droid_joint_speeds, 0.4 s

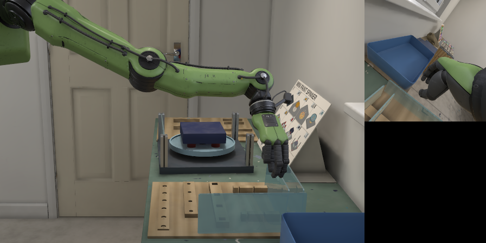R joints 36 52 36 -86 90, 359 -734 187, -3 -3 -100, -62 -79 5, 24, tips 15 28 124, 24 66 126, 6 66 125, -10 40 66. Torso joints 802. Base. Camera -666 -1330 627, 72 64 -27, 66 -75 1

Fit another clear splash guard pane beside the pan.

[-0.01, -0.01, 0.02, -0.01, 0.01, 0.75, 0.000, 0.000, 0.000, 0.000, 0.000, 0.000, 0.000, 0.000, 0.000, 0.000, 0.000, 0.000, 0.000, 0.000, 0.000, -0.166]
